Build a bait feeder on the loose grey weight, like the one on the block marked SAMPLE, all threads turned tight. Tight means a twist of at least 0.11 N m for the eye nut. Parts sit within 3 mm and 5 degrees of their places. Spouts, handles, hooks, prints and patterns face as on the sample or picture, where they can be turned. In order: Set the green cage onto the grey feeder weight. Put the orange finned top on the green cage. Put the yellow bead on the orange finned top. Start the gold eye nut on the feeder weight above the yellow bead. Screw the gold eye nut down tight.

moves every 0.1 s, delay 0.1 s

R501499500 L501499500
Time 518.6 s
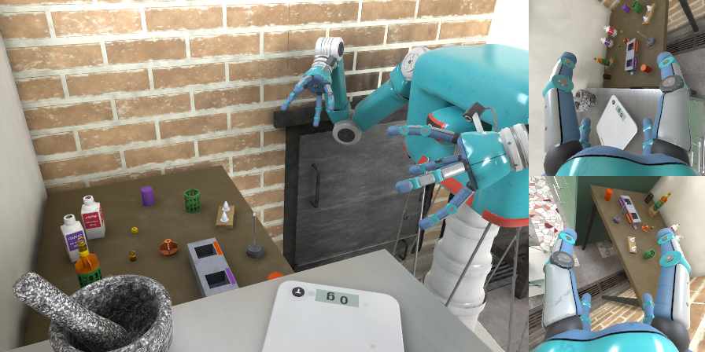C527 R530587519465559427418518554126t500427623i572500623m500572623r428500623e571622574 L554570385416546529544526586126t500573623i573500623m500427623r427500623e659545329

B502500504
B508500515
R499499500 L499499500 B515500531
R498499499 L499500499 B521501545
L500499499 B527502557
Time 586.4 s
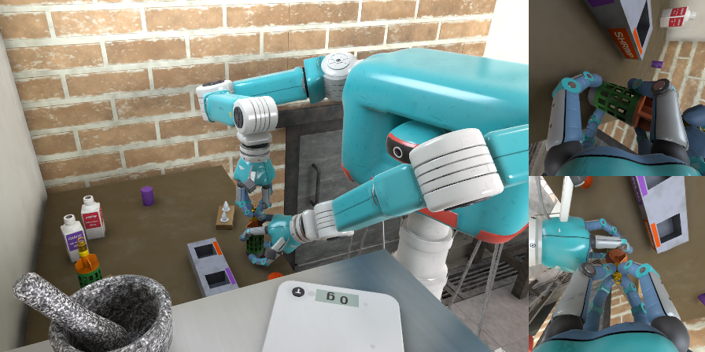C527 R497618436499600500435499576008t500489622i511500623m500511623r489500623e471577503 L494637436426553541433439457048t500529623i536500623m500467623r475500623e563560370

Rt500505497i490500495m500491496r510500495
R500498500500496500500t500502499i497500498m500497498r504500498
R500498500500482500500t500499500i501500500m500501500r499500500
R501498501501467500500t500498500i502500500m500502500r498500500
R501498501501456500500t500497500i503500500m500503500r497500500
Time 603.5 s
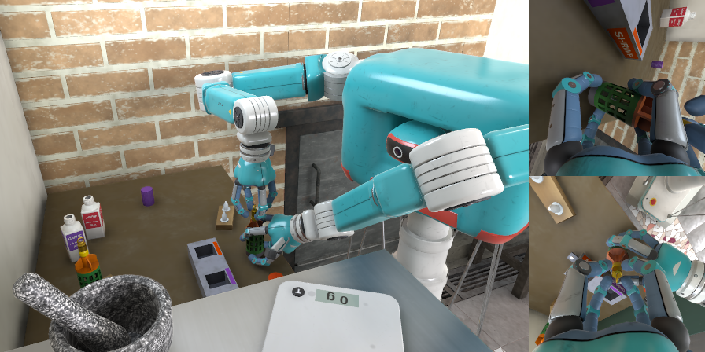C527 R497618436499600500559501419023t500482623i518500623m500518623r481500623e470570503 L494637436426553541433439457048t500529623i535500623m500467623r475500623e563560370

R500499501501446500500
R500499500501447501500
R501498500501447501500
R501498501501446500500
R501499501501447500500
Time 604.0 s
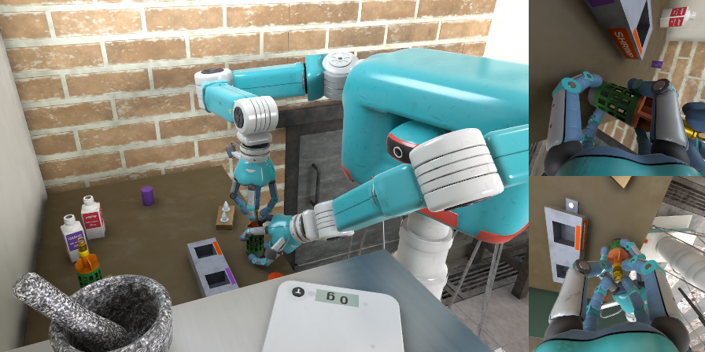C527 R497618436499600500600501507023t500482623i518500623m500518623r481500623e470569504 L494637436426553541433439457048t500529623i535500623m500467623r475500623e563560370

R500499500501447501500
R500498500501446501500
R501498501501447500500
R501499501501447500500e500495500
R501499500501446500500
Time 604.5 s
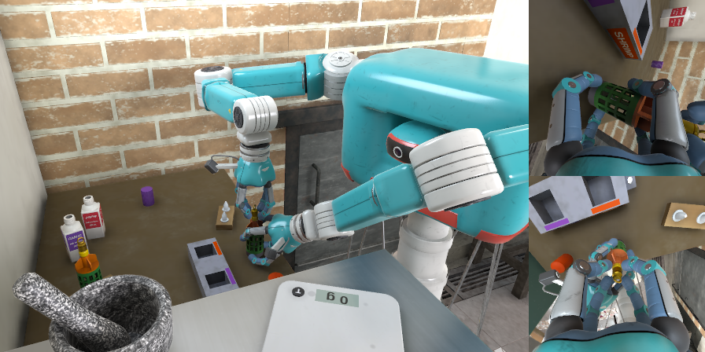C527 R497618436499600500547501588023t500482623i518500623m500518623r481500623e469567503 L494637436426553541433439457048t500529623i535500623m500467623r475500623e563560370

R500498500501448500500
R500498501501453501500
R501499501500460501500
R501499500500476500500
R501499501500492500500
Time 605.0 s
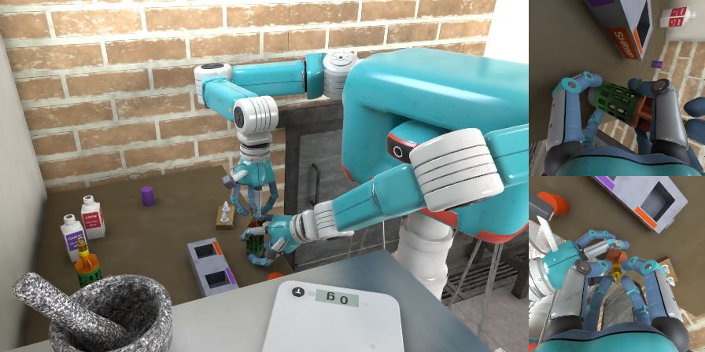C527 R496618436499600500472500596023t500482623i518500623m500518623r481500623e469566504 L494637436426553541433439457048t500529623i535500623m500467623r475500623e563560370

hold
hold
R500498500500501500500t500504500i496500500m500496500r505500500
Rt500505500m500495500r506500500
R501499500500502500500t500505500i495500500
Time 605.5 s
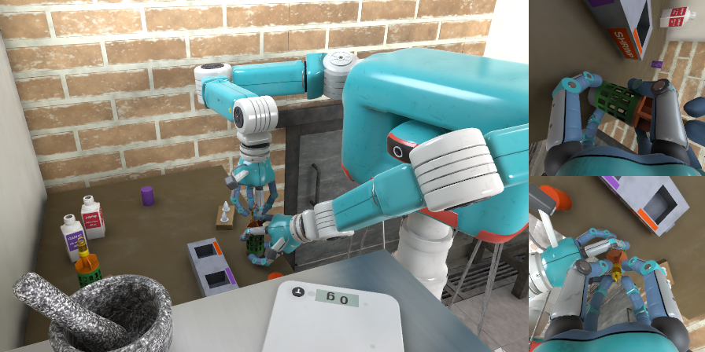C527 R496618436499600500472500596018t500485623i516500623m500516623r484500624e469566504 L494637436426553541433439457048t500529623i535500623m500467623r475500623e563560370

Rt500505500i495500500m500495500r506500499
R501499501500502500500t500505500i495500500m500495500r506500499
R501498501500504500500t500505500i495500500m500495500r502500500
R501498501500517500500t500502499i497500498m500497498r504500498
R501499500499532500500t500506496i491500494m500490494r510500494
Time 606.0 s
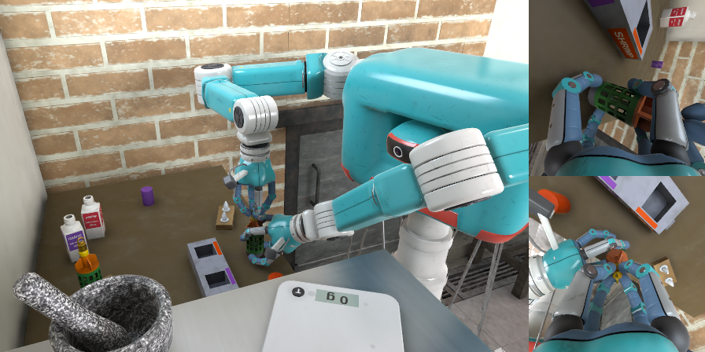C527 R497618436499600500485500599010t500489624i512500624m500513624r488500624e469566503 L494637436426553541433439457048t500529623i535500623m500467623r475500623e563560370

R500499500499542500500t500508494i488500492m500487492r514500492
R500498501499548500500t500508495i489500493r512500493
R501498500499551500500t500507496i490500495m500489494
R501498500499552500500
R500498500499551500500r511500494
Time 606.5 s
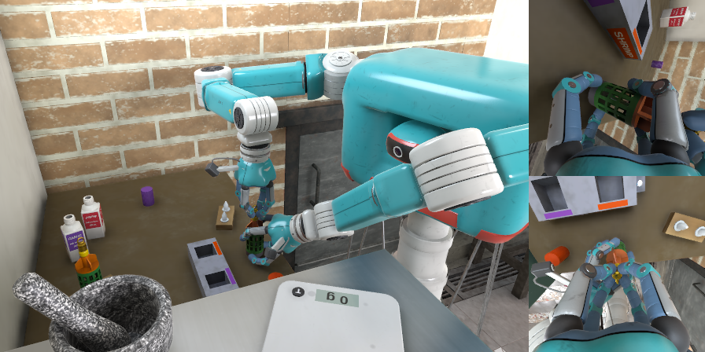C527 R497618436499600500567501574008t500490622i511500622m500512623r489500623e470568503 L494637436426553541433439457048t500529623i535500623m500467623r475500623e563560370

R500498501499551500500e500500500
R501498501499551500500
R501498500498551500500
R501498500498551500500
R501498501499552500500
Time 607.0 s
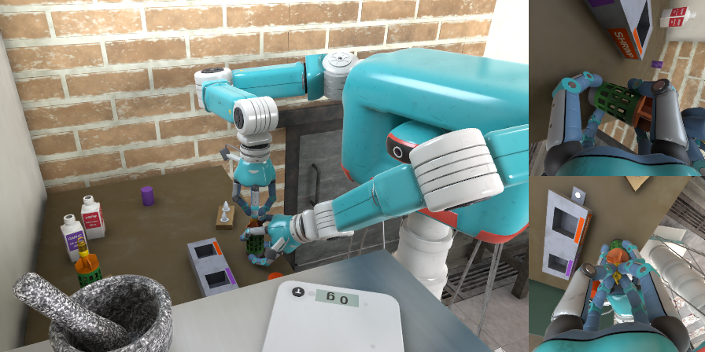C527 R497618436499600499599501486008t500490622i511500622m500512623r489500623e470569504 L494637436426553541433439457048t500529623i535500623m500467623r475500623e563560370

R501498501499551500500
R501498500499551499500
R501498500499547499500
R500498500499539500500
R500498501500522500500e500497499
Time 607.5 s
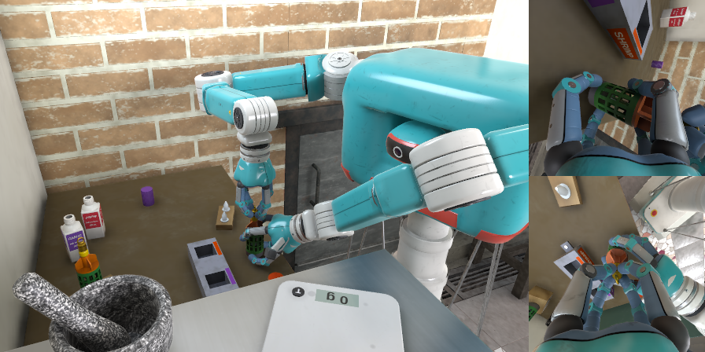C527 R497618436499600500552500415008t500490622i511500622m500512623r489500623e470571503 L494637436426553541433440457048t500529623i535500623m500467623r475500623e563560370

L501499501500500500500
hold
hold
R501497500499501500500t500511494i484500491m500484491r516500491 Lt500493498i490500497m499510497r509500497
R501497500499503500500t500513493i481500489m500481489r519500489 Lt500486495i479500494m499520493r519500493
R501498500500512501500m500481488r519500488 Lt500479491i470500488m499529487r527500486
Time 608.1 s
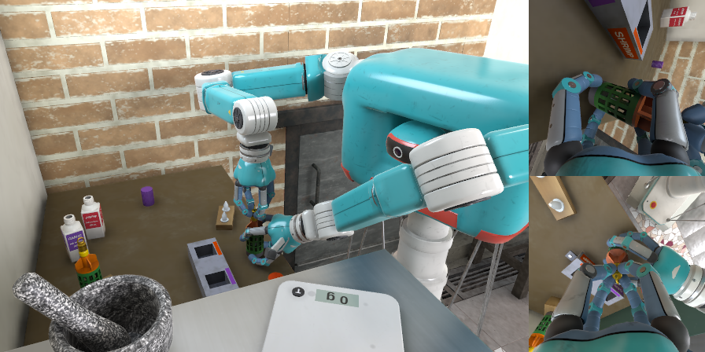C527 R497618436499600500545500411008t500490622i511500622m500511623r489500623e470570504 L494637436426553541433440457047t500528622i534500622m500468623r476500622e563560370

R500498500500523500500r519500488 Lm499529487
R500498501499531500500t500514491i479500486m500478486r521500486 Lt500482492m499529487
R500498501499535500500t500516489i476500483m500476483r524500484
R500498501499536500500t500518488i474500481m500473481r526500482
R499498501500537500500
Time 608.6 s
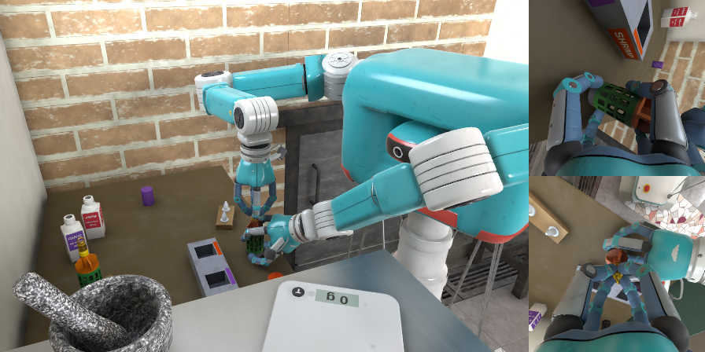C527 R497618436499600500497500400007t500491622i511500622m500511622r490500622e470572503 L493637436426554541432440457043t500525622i533500622m500469622r478500622e563560370

R499498501500537500500r525500482
R500498501499537500500m500474481
R500498501499537501500
R499498501499537500500
R499497500499537500500 Li471499488r525499487
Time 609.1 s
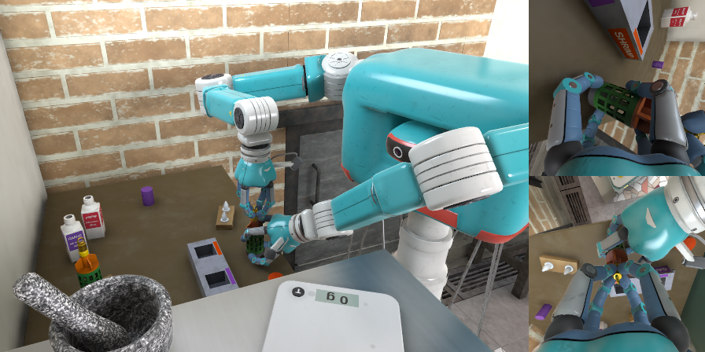C527 R497618436499600500434499425007t500491622i511500622m500511622r490500622e470573503 L493637437426554541432440457044t500525622i533500622m500468622r478500622e563560370

R499497501500537500500 Li471499488r525499487
R499498501500537500500 Li471499488m500530487r525499487
R500498501499537501500 Li471498488r525499487
R500498501499537501500 Li471498488r525499487
R499498501499537500500 Li471498488r525498487
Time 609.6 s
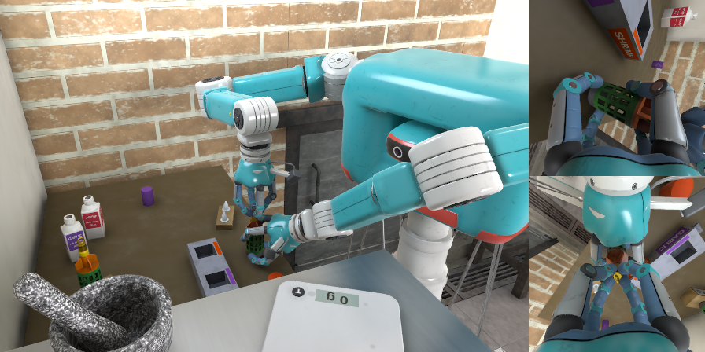C527 R497618436499600500401499484007t500491622i511500622m500511622r490500622e470575503 L493637437427554541432440457044t500526622i533500622m500468622r478500622e563560370

R499498501499537500500 Li471498488r525498487
R499498501499537500500 Li471498488r525498487
R500498501500537500500e500499500 Li471498488r525498487
R499498501500537500500 Lt500483493i471498488r525498487
R499498501499534501500 Li471498488r525498487
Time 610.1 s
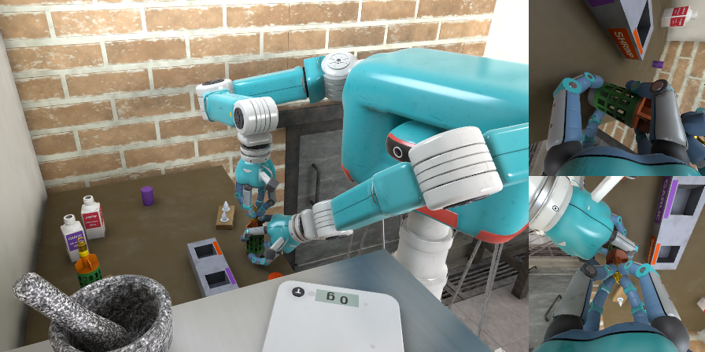C527 R497618436499600500414499551007t500490622i510500622m500511622r490500622e471576503 L493637437427554541432440458044t500526622i533500622m500469622r478500622e563560370

R499498501499528501500 Li471498488r525498487
R499498501500517500500 Li471497488r525498487
Li471497488m500529487r525498486
Li471497488r525497486
Li471497488r525497486
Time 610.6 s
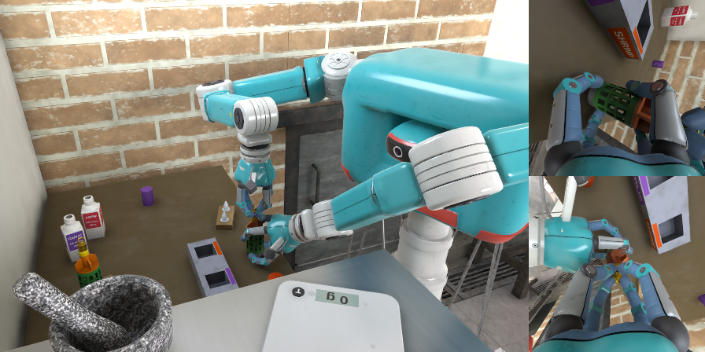C527 R497618436499600500435500576007t500490622i510500622m500511622r490500622e471577503 L493637437427554542432440458044t500526622i533500622m500468622r478500622e563560370

Rt500514491i480500487m501480487r520500487 Lt500487495i477498492m500523491r519498491
Rt500505497i493500496m500493496r507500496 Lt500496498i492499498m500508498r507499497
R500498501500502501500t500499500i501500500m500501500r499500500 L502498500500500501500t500501500i501500500m500499500r499500500
Rt500498500i502500500m500502500r498500500 Lt500502500i502500500m500498500r498500500
R500498500500500500500t500497500i503500500m500503500r497500500 L501497500500499501500t500502500i503500500m500497500r497500500
Rt500497500i504500500m500504500r497500500 Lt500503500i504500500m500496500r497500500
R500497501t500487499i512500500m500512500r487500499 L500496500t500514500i513500500m500487500r481500500
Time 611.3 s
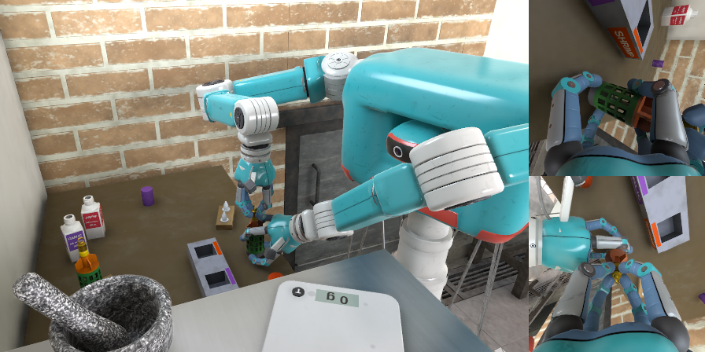C527 R497618436499600500435499576013t500487623i513500622m500513622r486500623e471576503 L494637436426554541432440458050t500529622i536500622m500466622r475500623e563560370

R501494501t500482500i518500501m500517501r482500500 L501496500t500524500i518500501m500481501r475500500
R501490501 Lt500519500i513500500m500486500r479500500
R501486501m500510501e498487499 L500497500t500510500i505500500m500494500
R501482500m500505500e496479501 L500498500t500501500i503500500m500497500
R501480500e497479500 L502497500m500497500
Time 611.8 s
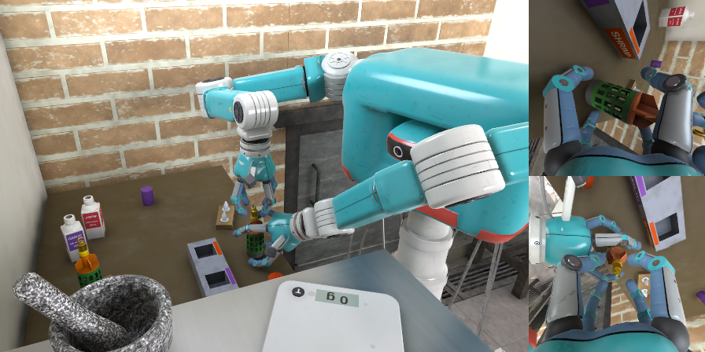C527 R496614436499600500435499576048t500469623i530500623m500530623r469500623e470571502 L494636436426553541433440458085t500551623i550500623m500452623r452500623e563559370

R501479500e498480500 L504496499
R501481501e499479500 L505496497i499500500m500499500
R501484500e499485500 L507496496i499500500
R501488500e499492501 L511495495
R501492501 L514493493m500501500
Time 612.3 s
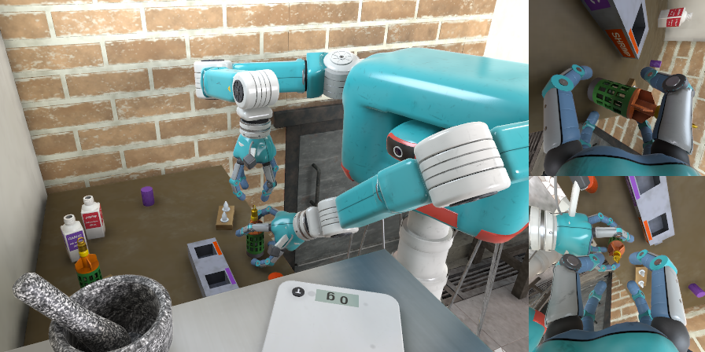C527 R497604436499600500435499576050t500468623i531500624m500531623r468500623e469562502 L496635435426553541433440457087t500550623i550500623m500450623r451500623e564557367

R501495501 L518490490e507488487
L523488488e509487484
L524488488e510487484
R500498500 L523489488e510489484
R500498500499500500500 L518490491e509492488
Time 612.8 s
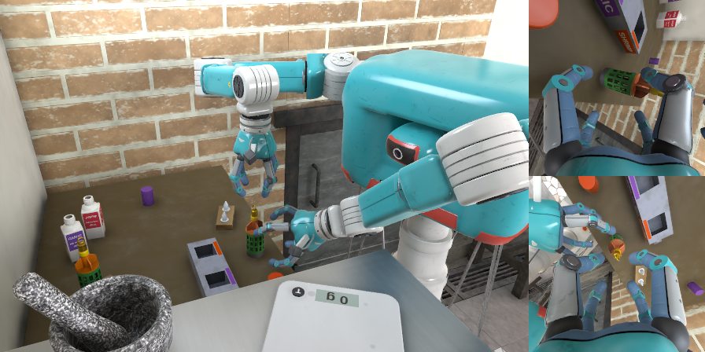C527 R496603436499600500435499576050t500468623i532500624m500531623r468500623e469561502 L507629429426553541433439457086t500550623i550500623m500450623r451500623e569550359

L513494494e506497492
Le502497498
hold
L501499501
hold
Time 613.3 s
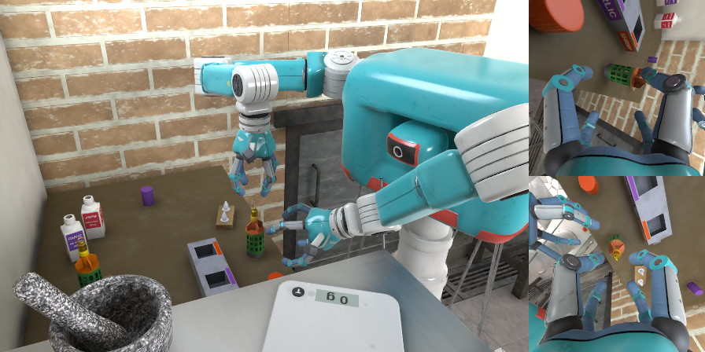C527 R497603436499600500435499576050t500468623i532500624m500531623r468500623e469561502 L512627426426553541433439458086t500550623i550500623m500450623r451500623e570548357

hold
hold
hold
hold
hold
